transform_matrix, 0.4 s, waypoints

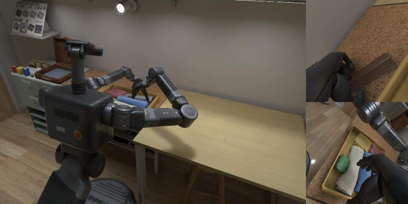R 426 -132 905, 0 0 -100, 11 99 0, 96, tips 15 -10 124, 21 103 125, 4 104 126, -13 104 122, -28 99 105. L 763 61 751, 0 1 -100, -91 41 0, 30, tips 16 -15 107, 16 -78 107, 6 -43 74, -10 -40 66, -21 -39 60. Base. Camera -577 -663 1602, 77 34 -54, 40 -92 -1
right matrix: -0.993 0.114 0.001 0.426 0.114 0.993 0.001 -0.132 0.000 0.001 -1.000 0.905; gripper: 0.096; thumb: 0.015 -0.010 0.124; index: 0.021 0.103 0.125; middle: 0.004 0.104 0.126; ring: -0.013 0.104 0.122; little: -0.028 0.099 0.105
left matrix: -0.413 -0.911 0.004 0.763 -0.911 0.413 0.007 0.061 -0.008 -0.001 -1.000 0.751; gripper: 0.030; thumb: 0.016 -0.015 0.107; index: 0.016 -0.078 0.107; middle: 0.006 -0.043 0.074; ring: -0.010 -0.040 0.066; little: -0.021 -0.039 0.060
base: 0.000 0.000 0.000

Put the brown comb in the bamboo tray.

right little: -0.028 0.102 0.103
left matrix: -0.413 -0.911 0.004 0.762 -0.911 0.413 0.007 0.061 -0.008 -0.001 -1.000 0.747
